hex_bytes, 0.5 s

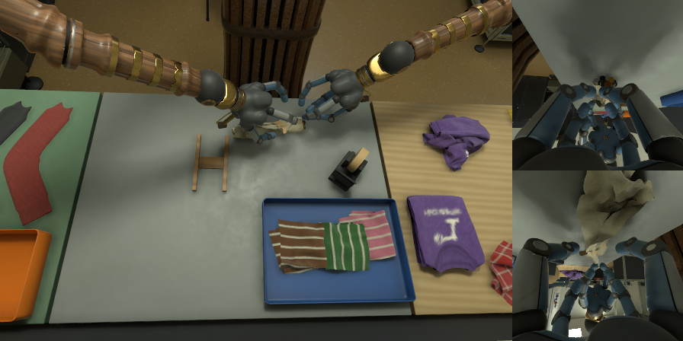R 117 727 478, 69 70 20, 27 -50 82, 96, tips 0 -58 179, 57 0 179, 0 58 179, -57 0 179. L 227 744 515, -65 75 -11, 65 46 -61, 32, tips 0 17 179, 17 0 179, 0 -35 179, -35 0 179. Base. Camera 800, 6 93 37, 100 -7 0

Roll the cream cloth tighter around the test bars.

84F79B8B980080080081C800800800800800800800800800800800800800800800800800800D4A800800800800800800800800800800800800800800800
